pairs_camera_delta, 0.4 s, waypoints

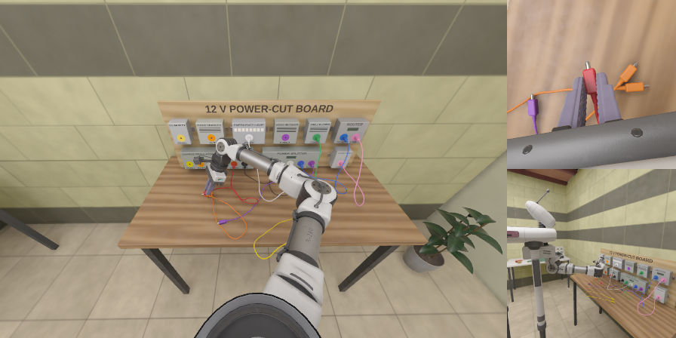R -197 93 731, -43 80 42, -43 -59 68, 13. Base. Camera 1438, 0 -76 -65

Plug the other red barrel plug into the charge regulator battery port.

position x=-6 y=-39 z=-5 rotation rx=-0.5 ry=+18.1 rz=+18.0 grip=-13 | base forward=+0 left=+0 turn_left=+0.0
